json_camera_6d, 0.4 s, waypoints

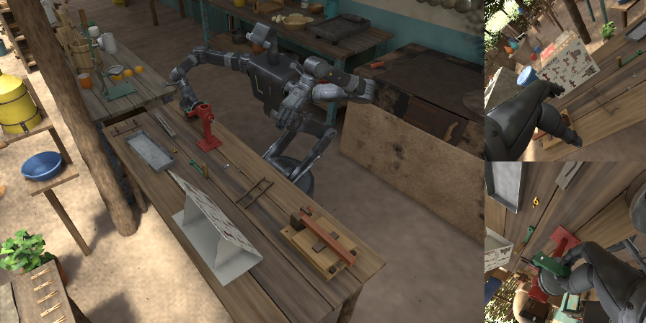R -251 -293 1790, 59 54 -60, 3 73 68, 18, tips 15 30 124, 24 64 125, 6 64 125, -10 43 56, -22 42 51. L 186 -166 1321, 5 74 67, 81 -43 41, 96, tips 15 12 123, 21 -106 124, 4 -106 125, -13 -107 122, -28 -104 102. Base. Camera 1171, -5 -74 -67
{"right": {"position": [-0.251, -0.293, 1.790], "rotation": [-0.805, 0.423, -0.415, 0.030, 0.729, 0.684], "gripper": 0.018, "thumb": [0.015, 0.030, 0.124], "index": [0.024, 0.064, 0.125], "middle": [0.006, 0.064, 0.125], "ring": [-0.010, 0.043, 0.056], "little": [-0.022, 0.042, 0.051]}, "left": {"position": [0.186, -0.166, 1.321], "rotation": [-0.590, -0.522, 0.616, 0.806, -0.426, 0.410], "gripper": 0.096, "thumb": [0.015, 0.012, 0.123], "index": [0.021, -0.106, 0.124], "middle": [0.004, -0.106, 0.125], "ring": [-0.013, -0.107, 0.122], "little": [-0.028, -0.104, 0.102]}, "base": [0.000, 0.000, 0.000]}

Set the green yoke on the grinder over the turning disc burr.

{"right": {"position": [-0.250, -0.293, 1.790], "rotation": [-0.805, 0.424, -0.415, 0.032, 0.730, 0.683], "gripper": 0.019, "thumb": [0.015, 0.029, 0.124], "index": [0.023, 0.065, 0.126], "middle": [0.007, 0.065, 0.125], "ring": [-0.010, 0.043, 0.056], "little": [-0.021, 0.042, 0.051]}, "left": {"position": [0.187, -0.165, 1.321], "rotation": [-0.590, -0.524, 0.615, 0.806, -0.426, 0.411], "gripper": 0.096, "thumb": [0.015, 0.012, 0.123], "index": [0.021, -0.106, 0.124], "middle": [0.004, -0.106, 0.125], "ring": [-0.013, -0.107, 0.122], "little": [-0.028, -0.104, 0.102]}, "base": [0.000, 0.000, 0.000]}
